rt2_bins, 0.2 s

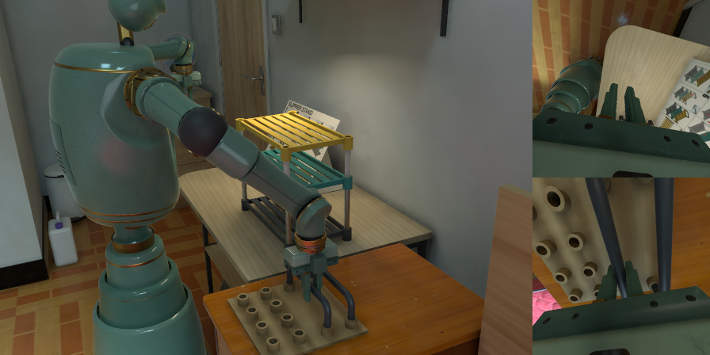R 273 -587 63, 0 -1 -100, 100 -7 0, 15. L 342 398 311, 1 0 -100, 100 -8 1, 14. Base. Camera -236 -1413 714, 41 84 -35, 89 -46 -5

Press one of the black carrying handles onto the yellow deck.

0 128 128 128 128 128 128 255 128 128 128 128 128 128 224 128 128 128
